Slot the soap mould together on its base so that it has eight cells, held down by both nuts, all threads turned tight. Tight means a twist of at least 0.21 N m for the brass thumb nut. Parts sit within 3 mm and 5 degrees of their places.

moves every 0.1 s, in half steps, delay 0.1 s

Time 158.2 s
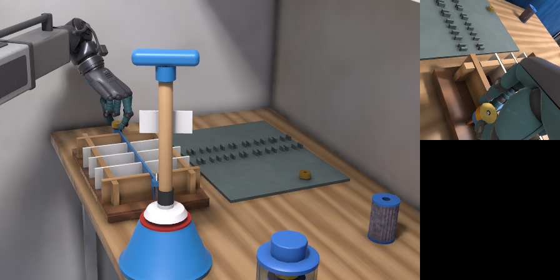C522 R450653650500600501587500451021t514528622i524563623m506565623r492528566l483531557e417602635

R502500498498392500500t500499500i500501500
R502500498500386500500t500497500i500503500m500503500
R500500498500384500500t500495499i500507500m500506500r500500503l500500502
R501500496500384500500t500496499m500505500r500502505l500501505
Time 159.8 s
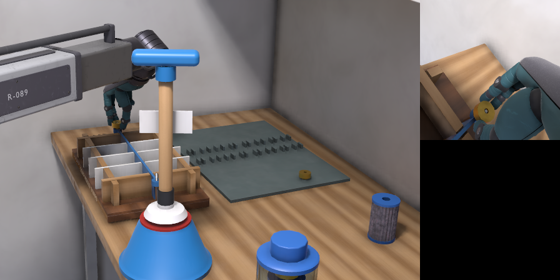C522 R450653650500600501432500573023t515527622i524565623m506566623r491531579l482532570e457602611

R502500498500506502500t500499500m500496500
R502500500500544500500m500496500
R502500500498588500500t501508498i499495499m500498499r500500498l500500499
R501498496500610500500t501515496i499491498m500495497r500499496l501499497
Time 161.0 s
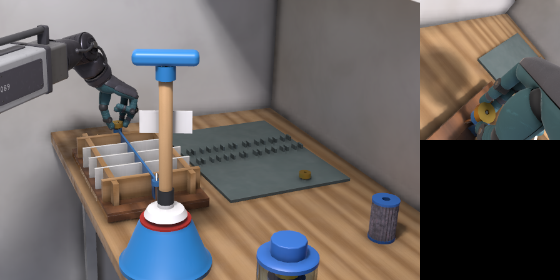C522 R450653649498600500583501556019t513527622i523562623m505562622r492529571l484530561e421602607

R501496504500616498500
R501496504498616498500r500499496l500501498
R501494504498608498500t505516495i499494498m500493497
R501496504498568498500t502505499i499498500m500497499r500501500l500500501
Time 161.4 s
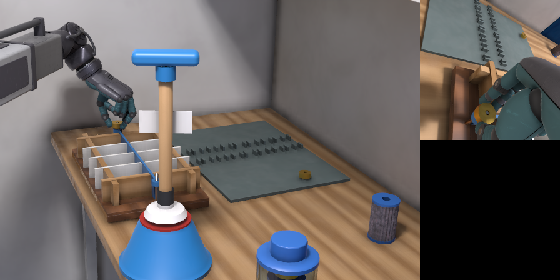C522 R450653649500600501595501468019t512528622i524561623m505562623r492528567l483531558e416602632

R502496502498518500500t500499500i500501500m500499500r500501502l500500501
R502498500498460502500m500499499
R502498500500416502500t499498500i500501500m500499499r500500501l500500501
R500498500500392500500i500501500m500500499
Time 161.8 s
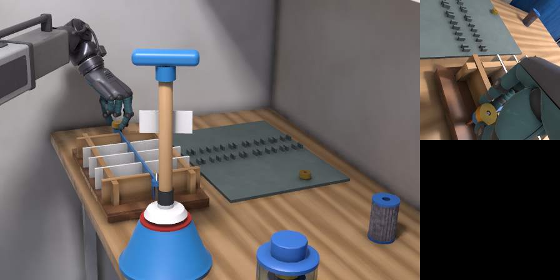C522 R450653650500600500592500460022t513527622i524563623m505564623r492529568l483531558e417602632

R500498498500384500500t500497500i500503500m500502499
R500500498500384500500t501496500i500508500m500506500r500500503l500500502
R502500498502384500500t502497500i500507500m501506500r500501506
R502500498502384500500t502500500m501504501r499502507l500501508
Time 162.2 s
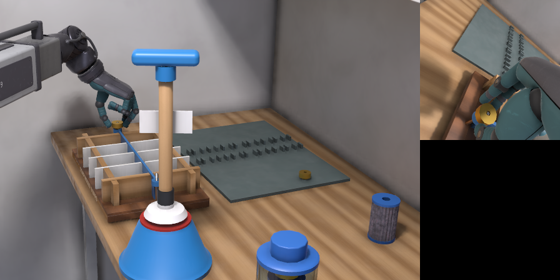C522 R450653650499600499589501546030t513523622i524568623m505568622r492529570l483531560e420602608

R502500498502384500500t501502500m501501500r499502506l500501508
R502500498502384500500t501502500l499501507
R502498498502386502500l499500503
R502498498502386502500l500501503
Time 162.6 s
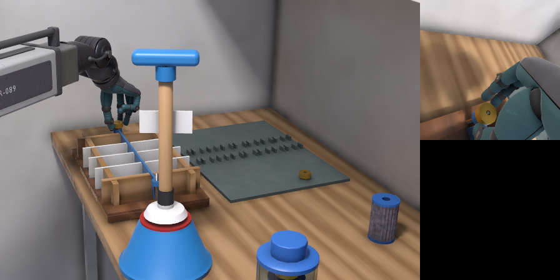C522 R450653650500600499527501596032t515524622i524571623m506570623r491531577l482531568e436602600

R502498500502384502500t500502500i500498500m500499500l500501503
R504498501502384502500t500505500i500494500m500496500
R504498501500392502500
R502498498499430504500t500499500i500494500m500496500
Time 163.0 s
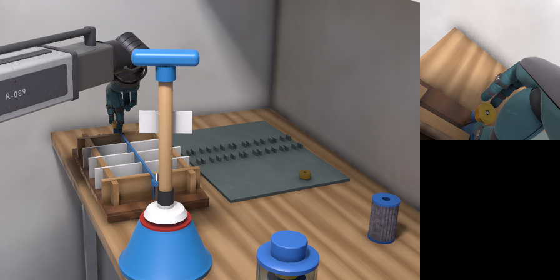C522 R450653650501600500457501590029t515526622i524569623m506569623r491531578l482532570e450602605

R502498500499470504500t500498500i500494499m500496500
Ri500496500m500496501
Ri500499500m500496500
Rm500495500
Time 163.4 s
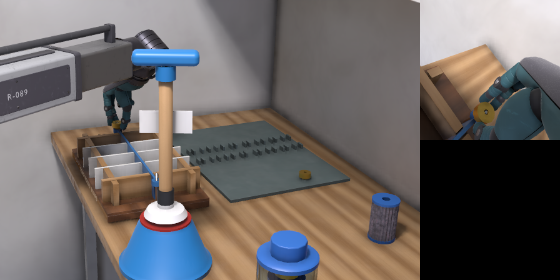C522 R450653650500600500431500573024t515525622i524564623m506564623r491531578l482532570e457602611

Rm500494500
R502500498500508500500t501506499i499496499m500497499
R502500498500538500500t501514496i498492498m500494497r500499496l501500498
R503500496500568500500t502520494i498489498m499491495l502499496
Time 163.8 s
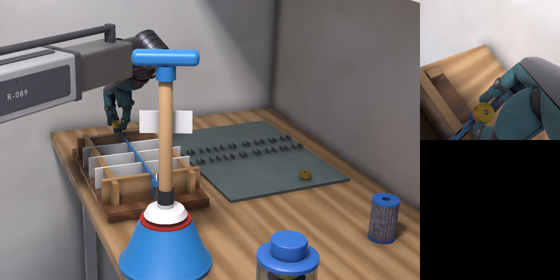C522 R450653650500600500435500576021t515526622i524563623m506561624r491531578l482532570e455602609

R501498496500582500500t503519493i498489497
R500498498502586498500m499490495r500499496l502499496
R500498498502586498500t504518494i498488497r500499496l501499496
R500498498502578498500t503513496i499492498m500493497r500499497l501500498
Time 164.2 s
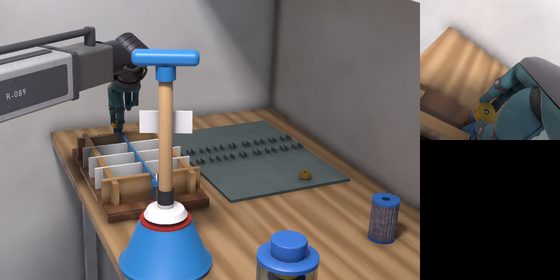C522 R450653650500600499479501598018t513528621i523563623m505561623r491530575l483531566e446602602

R500498500502548500500t501504499i500498499m500498499r500500501l500500501
R500498500502520500500t501500500i500501500m500501500r500501503
Rt501500500m500501500r500501502l500500503
Rt501500500i500501500m500501500
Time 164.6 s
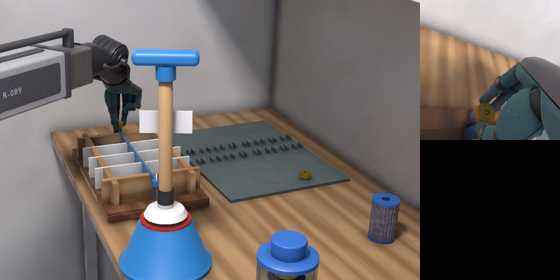C522 R450653650499600500516500599021t513527622i524563623m505562623r491530574l483530564e437602599

Rt501500500i500501500m500501500
Rt501497500i500504500m500503500
Rt502494500i500507500m500509500r500500501l500501502
Rt503494500i500507500l499502503
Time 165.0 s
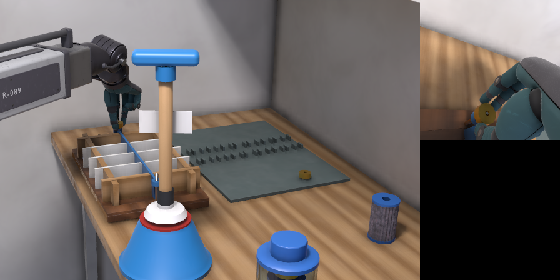C522 R450653650500600500516500599026t513524622i524566623m505565623r491530576l483530566e437602599

Rt502497500m501506500r500501502l499502504
R504494499t501500500l500501502
R505480497t500498500i500504500m501504500l500501502
R515468494500502500500t500499500i500503500m500503500
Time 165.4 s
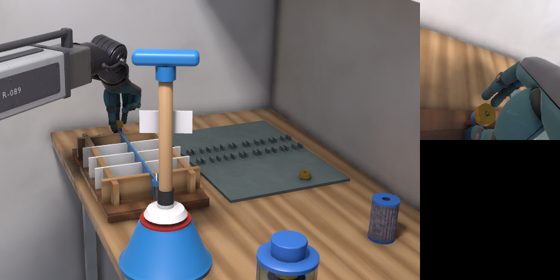C522 R450653650500600500516500599037t515520622i524572623m506572623r491531578l482532569e437602599

R546468486500506500500
R578476478498508500500t500501500l500500501
R599486473500510500500
R607494470500512500500
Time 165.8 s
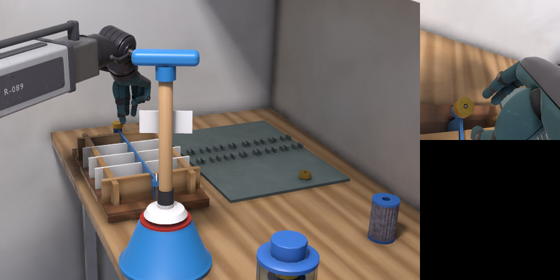C522 R458647647500600500519500598040t515519622i524575623m506575623r491532578l482532570e443597598

R609498468500514500500
R601498469500514500500
R576500476500510498500
R551500485500506498500
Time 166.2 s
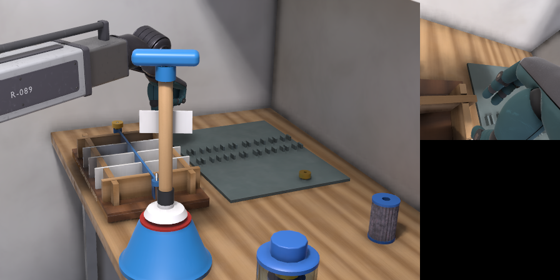C522 R482646640499600500529500596040t515520622i524575623m506575623r491532578l482532570e462596593

R538500489498506498500
R536500489500506500500
R536500489500506500500
R542500488500506500500
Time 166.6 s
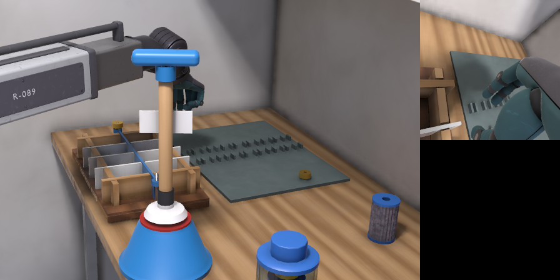C522 R489646638500600500533500595040t515520622i524575623m506575623r491532578l482532570e466596592

R567498481500510500500
R592498474500514500500
R607500468500516500500
R601500469500516500500
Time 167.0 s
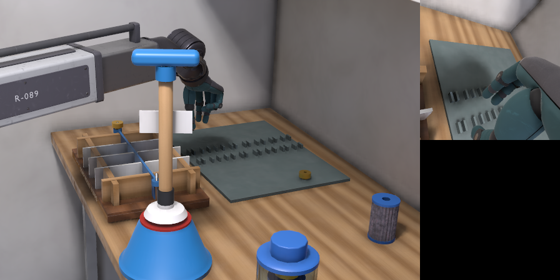C522 R505646634499600500540500591040t515520622i524575623m506575623r491532578l482532570e480596589

R576500478500512498500
R550500487500508498500
R536500489500506498500
R534498488500506500500
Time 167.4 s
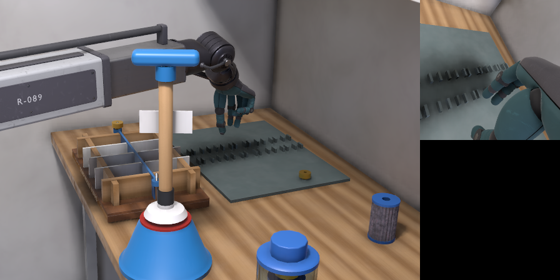C522 R518646630500600500547500588040t515520622i524575623m506575623r491532578l482532570e488596588

R536498489500506500500
R544500486500508500500
R567500479500510500500
R593500472500514500500
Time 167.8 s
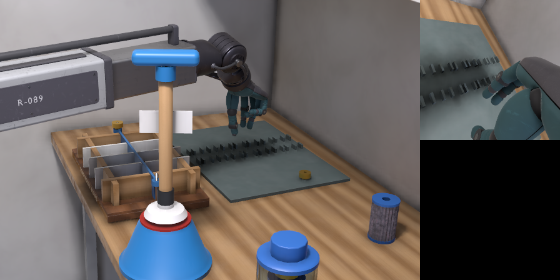C522 R526646628500600500551500586040t515520622i524575623m506575623r491532578l482532570e494596587

R605502470500516500500
R605506470500514498500
R492498501500498500500
R450496511
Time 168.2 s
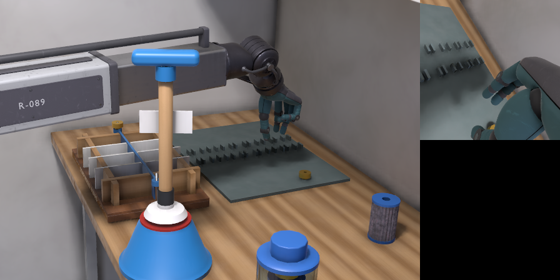C522 R547647621500600500560500580040t515520622i524575623m506575623r491532578l482532570e510596584

hold
hold
hold
Rt500501500m500499500
